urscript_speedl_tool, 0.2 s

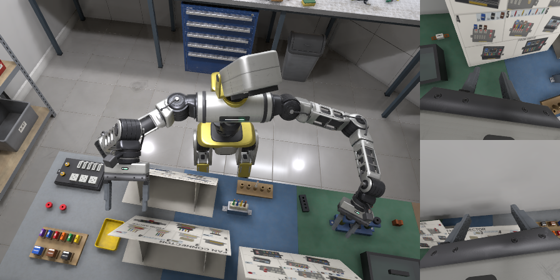R -208 741 263, -2 57 -82, -100 0 2, 89. L 531 1056 285, -32 80 -51, -85 0 53, 44. Base. Camera 1229, 2 84 55, 100 -3 0

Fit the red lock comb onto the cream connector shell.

speedl(in_tool([0.000, 0.000, 0.000, 0.00, 0.00, 0.00]), a=5) # right
rq_move(49) # right
speedl(in_tool([-0.181, -0.087, -0.123, 0.28, -0.42, -0.43]), a=5) # left
rq_move(153) # left
set_base([0.000, 0.000, 0.00])
